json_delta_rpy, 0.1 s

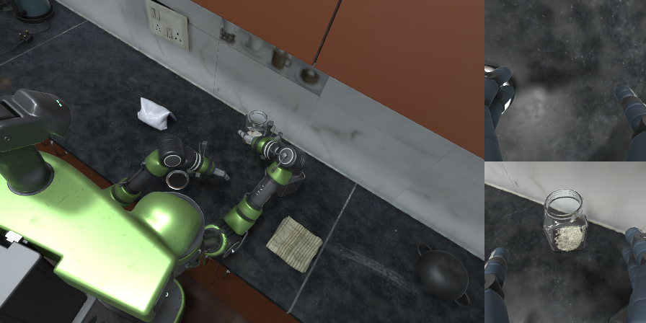R 649 -278 1025, 77 29 -57, 35 -94 0, 126, tips 0 -75 146, 12 74 147, -12 74 147. L 463 -162 932, 37 -12 -92, 14 -97 18, 118, tips 0 68 145, 12 -67 147, -12 -67 147. Camera -123 -361 1942, 56 9 -82, 37 -92 15

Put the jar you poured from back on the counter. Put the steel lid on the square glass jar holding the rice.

{"left": {"position": {"x": -4.9, "y": 13.4, "z": -1.0}, "rotation": {"roll": 0.5, "pitch": 2.6, "yaw": 2.6}}}
